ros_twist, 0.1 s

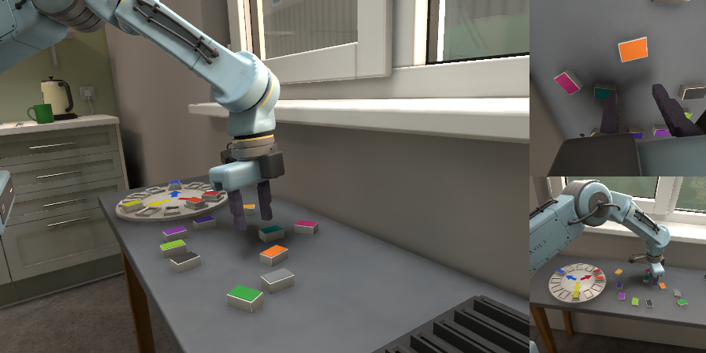R 559 -451 54, 2 -10 -99, -97 -26 0, 44. Camera 299 -921 245, 48 85 -24, 86 -51 -7

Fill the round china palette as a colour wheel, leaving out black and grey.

twist: {linear: {x: 0.009, y: -0.125, z: -0.031}, angular: {x: -0.06, y: 0.00, z: 0.05}}
gripper: {position: 0.044}
